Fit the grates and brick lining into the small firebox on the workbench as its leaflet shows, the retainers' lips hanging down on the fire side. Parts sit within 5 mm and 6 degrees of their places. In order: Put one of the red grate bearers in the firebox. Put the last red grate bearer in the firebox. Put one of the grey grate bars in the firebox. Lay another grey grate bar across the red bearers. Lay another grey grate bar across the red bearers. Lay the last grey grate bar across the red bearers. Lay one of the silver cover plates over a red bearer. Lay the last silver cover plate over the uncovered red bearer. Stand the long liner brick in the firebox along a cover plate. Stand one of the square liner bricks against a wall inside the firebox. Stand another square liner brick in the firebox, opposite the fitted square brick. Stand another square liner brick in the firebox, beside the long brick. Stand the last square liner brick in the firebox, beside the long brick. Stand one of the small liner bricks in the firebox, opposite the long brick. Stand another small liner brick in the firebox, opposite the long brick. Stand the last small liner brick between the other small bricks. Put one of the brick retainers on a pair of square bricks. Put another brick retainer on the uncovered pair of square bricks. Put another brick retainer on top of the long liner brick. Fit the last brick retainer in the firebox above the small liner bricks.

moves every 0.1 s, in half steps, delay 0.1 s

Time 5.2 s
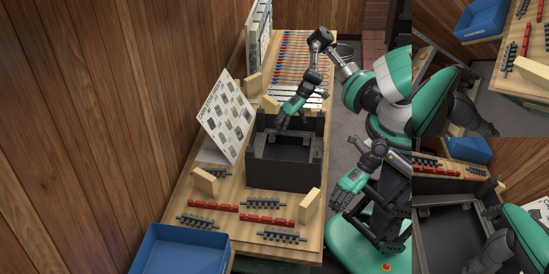C539 R561783602500600500412500453096t515488623i521606624m504606625r487607622l472604602e605735696 L590789502501600500589499547096t515512623i521394624m504394625r487393622l472396602e678780476

hold
R500490500
R500476500
R500466500
R502464500
R500472500
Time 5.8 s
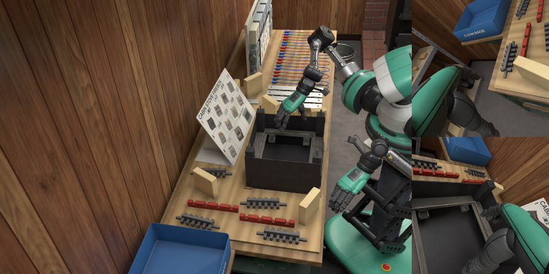C539 R561778602500600500412500453096t515488623i521606624m504606625r487607622l472604602e606734696 L590789502501600500588499547096t515512623i521394624m504394625r488393622l472396602e678780476

hold
hold
hold
hold
B501501497
B504505488
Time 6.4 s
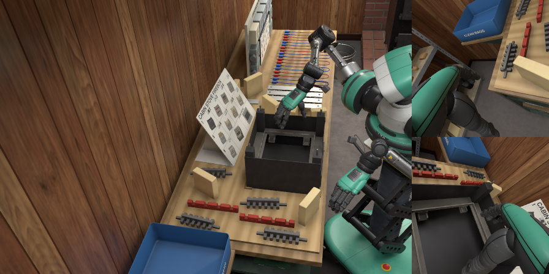C539 R561775602500600500412500453096t515488623i521606624m504606625r487607622l472604602e607733695 L590789502501600500589499547096t515512623i521394624m504394625r487393622l472396602e678780476

B508509476
R499500496 B513513464
B517517453
B521521443
B524524435
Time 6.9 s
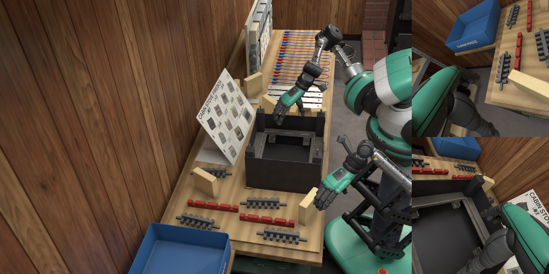C539 R559775607500600500407500464096t515488623i521606624m504606625r487607622l472604602e614733695 L576789505501600500594499535096t515512623i521394624m504394625r487393622l472396602e663780469

B526526428
B528528423
B529529421
B530529420
B529528421
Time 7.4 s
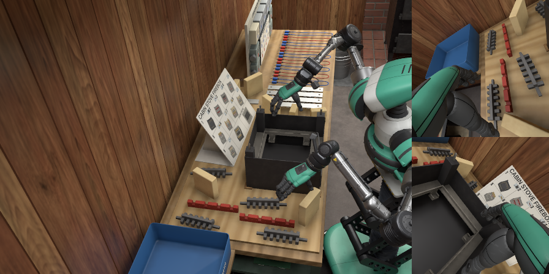C539 R558775620500600500400500490096t515488623i521606624m504606625r487607622l472604602e634733690 L546789517501600500600499509096t515512623i521394624m504394625r487393622l472396602e621780460

B528527424
B526525430
B523523437
B520520445
B516517455
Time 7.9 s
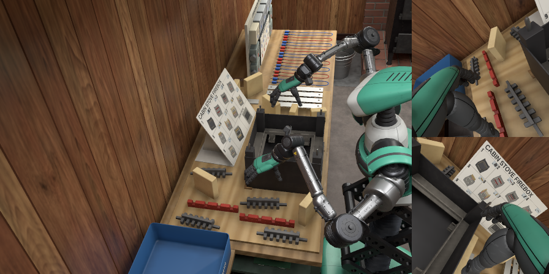C539 R559775633500600500401500516096t515488623i521606624m504606625r487607622l472604602e651733680 L521789536501600499599499483096t515512623i521394624m504394625r488393622l472396602e578780462

B512513467
B507508479
hold
hold
hold
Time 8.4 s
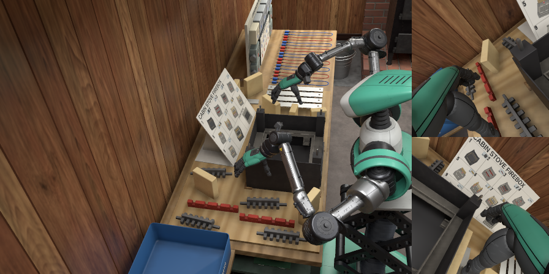C539 R560775637500600500403500525096t515488623i521606624m504606625r487607622l472604602e657733675 L514789543501600499597499475096t515512623i521394624m504394625r487393622l472396602e561780465

hold
L498500499
hold
hold
hold
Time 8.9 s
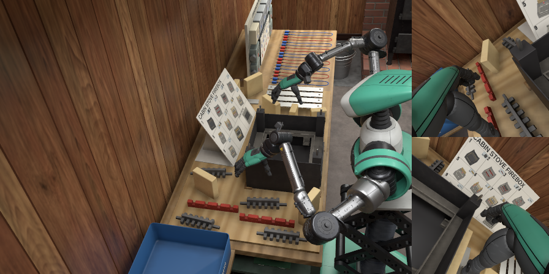C539 R560775637500600500403500525096t515488623i521606624m504606625r487607622l472604602e657733675 L514789543501600499597499475096t515512623i521394624m504394625r488393622l472396602e561780465

E502500
E519504
E548510
E582518
E606523
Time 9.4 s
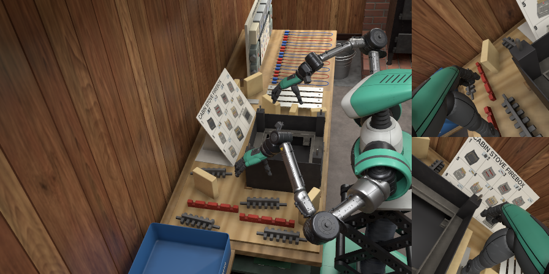C539 R560775637500600500403500525096t515488623i521606624m504606625r487607622l472604602e657733675 L515789543501600499597499475096t515512623i521394624m504394625r487393622l472396602e561780465

E611524
E595520
E563513
hold
hold
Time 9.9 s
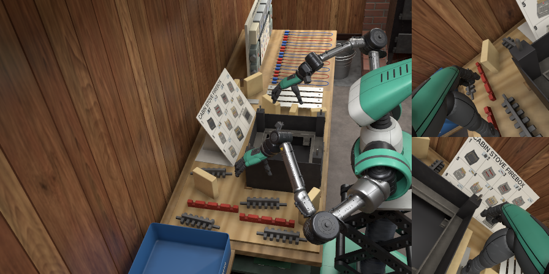C539 R560775637500600500403500525096t515488623i521606624m504606625r487607622l472604602e657733675 L515789543501600499597499475096t515512623i521394624m504394625r487393622l472396602e561780465

hold
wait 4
Lr500501500
Li501500500m501500500r500518501l500505503
Li502500500r501548490l503533506
Li502500500m502500500r502562461l507560489
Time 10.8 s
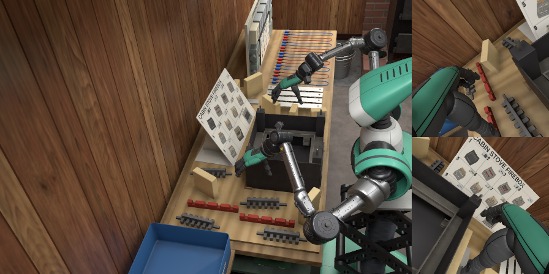C539 R560775637500600500403500525096t515488623i521606624m504606625r487607622l472604602e657733675 L515788543501600499597499475096t515512623i522395624m505394625r488405623l472399604e561780465

Lr502544449l507557460
Lr501517458l502529455
Ll501505470
Lr500500494l500500491
R502498501 L500500500t500498501i501505501m500502500r501500497l501500496
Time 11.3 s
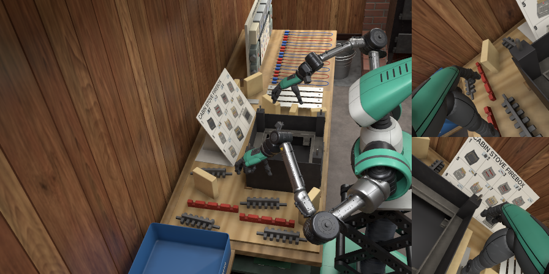C539 R560775637500600500403500525096t515488623i521606624m504606625r487607622l472604602e657733675 L515788543501600499597499475096t515512623i523394624m506394625r489460568l478461563e561780465

R509494512502494506500 L492502500502492499500t500493501i501511501m500508500
R519490524504486514500 L483506498502482499500t500489501i500514501m500512500
R530484538503480520500 L475508500504472499500t500487501i500512500m500512500
R537482548502478524500 L469508502506466498500t500488500i500511500m500512500
R536482544502476524500 L468508502506466498500t500488500i500511500m500512500
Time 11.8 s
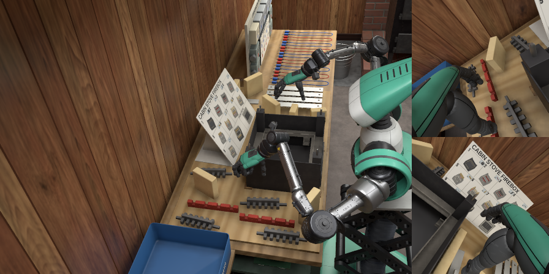C539 R565773643489599501402489514096t515488623i521606624m504606625r487607622l472604602e663746681 L511790543501600502599499489076t515499625i524411626m506407625r490459566l479461560e560780467

R530484536503476520500 L469508502504470501500t500488500i500512500m500512500
R526486535503478518500e452660500 L472510497504472501500t500488500i500510500m500512500
R528486538501480518500e464628482 L472510497504472501500t500490500i500505500m500506500
R540480552498474525500e471626468 L466512496504464501500t500497500i500503500m500505500
R550476564498468532500 L459512500506454500500t500498500m500503500
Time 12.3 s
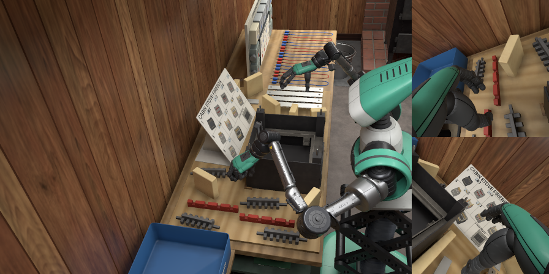C539 R572768653468595497405468494096t515488623i521606624m504606625r487607622l472604602e655792686 L502792543500600507598499518043t515482625i524425626m506423625r490459566l479461560e557781472

R549480570496468532500 L454514499507450502500i500503500m500502500l500500499
R543482563495470528500 L452514500507450504500t500490498i499506499m500505499r500500498l500500498
R533484547493476522500 L452516498507450504500t500498500i500501500m500501500r499500500l500500499e484500541
R525486533494482516500 L452516498507448504500i500498500e484496543
R515492519 L454516497507448504500r500500501l500500501e485496545
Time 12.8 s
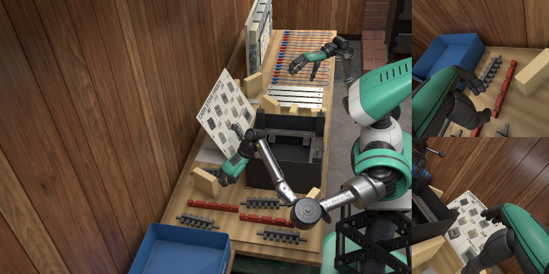C539 R581762667447583482422444473096t515488623i521606624m504606625r487607622l472604602e648815677 L490797543494599512581498559034t515477624i523429625m506427625r490460565l479461559e552782483

R506498509 L454516499505450505500r500500501
L455516501506450507500
R500498500500500500500 L455514501504450507500
L457514501504454507500
L461512500504460507500
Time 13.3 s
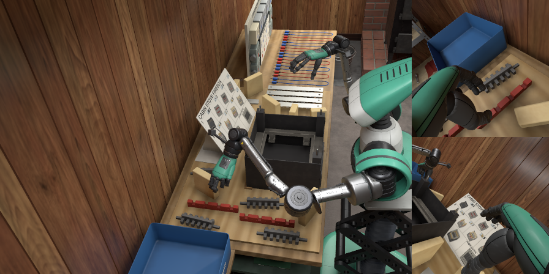C539 R583762669446582480423442472096t515488623i521606624m504606625r487607622l472604602e647816676 L476801543482598512542497591038t515480625i524426625m506427625r490460566l478461560e548781500

L471510499502468506500
L480506501501476504500e498486533
L490502501501486504500
L496500501
hold
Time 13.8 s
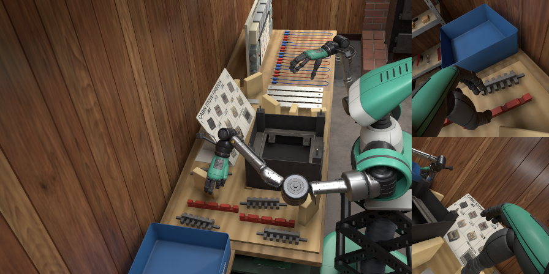C539 R583762669446582480423442472096t515488623i521606624m504606625r487607622l472604602e647816676 L471803543477597509524497597038t515480625i524426625m506427625r490460566l478461560e547778507

hold
L498534499t500497500i500503500m500503500
L498570499499502498500t500494500i500505500m500505500
L498596499i500505500m500505500
L496598499500502500500t500495500i500505500m500505500
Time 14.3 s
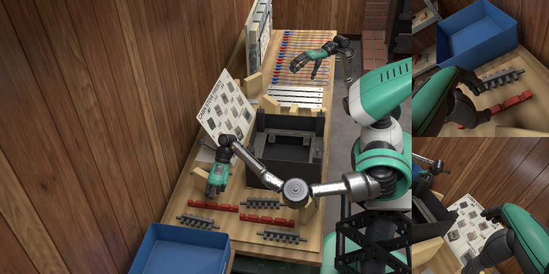C539 R583762669446582480423442472096t515488623i521606624m504606625r487607622l472604602e647816676 L471812543478597509525497597031t515476625i524430625m506430625r490460566l478461560e548782506

L498584499t500496500i500505500m500505500
L500562500t500496500i500505500m500505500
L502538501t500495500i500505500m500505500e503512495
L502524501i500505500m500505500
Lt499501500i500505500m500505500
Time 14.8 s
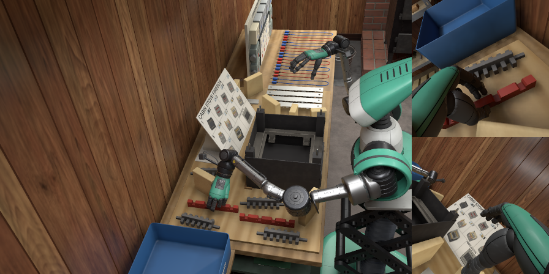C539 R583762669446582480423442472096t515488623i521606624m504606625r487607622l472604602e647816676 L470830543478597509526497597017t516470625i524438626m506438625r490460566l478461560e549791505

L499504498i500505500m500505500
Li500506500m500505500
Li500506500m500500499
Lt501492499i500502499m500502499
Lt502482495i498506497m500506497r500500497l501500498
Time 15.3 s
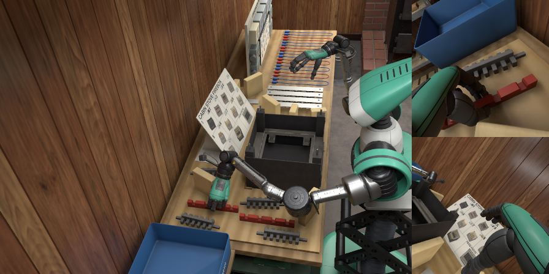C539 R583762668446582480423442472096t515488623i521606624m504606625r487607622l472604602e647816676 L470831543478597509526497597014t515471625i524443626m506442625r490460566l478461560e549791505

Lt503474491i497510495m500511495
L500498500t503474490i497513494m499512494r500500497l501500497
L500492500t503474490i498514494m499513494r500500497l501500497
L500484500
L500470500r500500497l501500498
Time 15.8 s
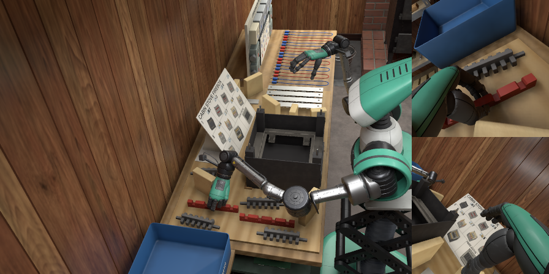C539 R582762669446582480423442472096t515488623i521606624m504606625r487607622l472604602e647816676 L470831543478597509526497597010t515469624i524443625m506443625r490460562l479461556e549791505

L500456500i497513495r500500497l500500498
L502434499
L504410499r500499497l500499498
L502390501
L504386501
